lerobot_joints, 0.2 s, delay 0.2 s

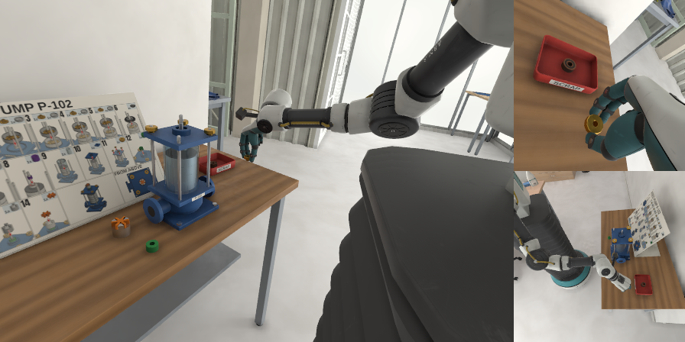R joints 1 48 71 22 -49 46, 395 -650 85, 0 0 -100, 66 -75 0, 20, tips 15 28 124, 24 64 125, 6 62 125, -9 41 58, -21 40 53. Torso joints 426. Base. Camera 211 210 435, 16 -90 -42, -97 -22 10
{"j1.pos": 1.4, "j2.pos": 47.7, "j3.pos": 70.6, "j4.pos": 22.1, "j5.pos": -49.1, "j6.pos": 46.3, "grip.pos": 21, "thumb_x.pos": 14.5, "thumb_y.pos": 27.6, "thumb_z.pos": 124.3, "index_x.pos": 24.1, "index_y.pos": 63.7, "index_z.pos": 125.4, "middle_x.pos": 6.1, "middle_y.pos": 61.5, "middle_z.pos": 125.0, "ring_x.pos": -9.5, "ring_y.pos": 40.8, "ring_z.pos": 58.4, "little_x.pos": -21.2, "little_y.pos": 40.1, "little_z.pos": 53.2, "t1.pos": 426.4, "forward.pos": 0.0, "left.pos": 0.0, "turn_left.pos": 0.0}

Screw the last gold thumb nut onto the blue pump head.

{"j1.pos": -4.5, "j2.pos": 57.8, "j3.pos": 85.4, "j4.pos": 38.0, "j5.pos": -50.6, "j6.pos": 34.9, "grip.pos": 5, "thumb_x.pos": 16.6, "thumb_y.pos": 42.4, "thumb_z.pos": 120.3, "index_x.pos": 22.1, "index_y.pos": 54.7, "index_z.pos": 123.4, "middle_x.pos": 6.1, "middle_y.pos": 55.5, "middle_z.pos": 123.0, "ring_x.pos": -10.5, "ring_y.pos": 42.3, "ring_z.pos": 56.5, "little_x.pos": -21.4, "little_y.pos": 41.7, "little_z.pos": 50.9, "t1.pos": 426.4, "forward.pos": 0.1, "left.pos": 0.0, "turn_left.pos": 0.0}
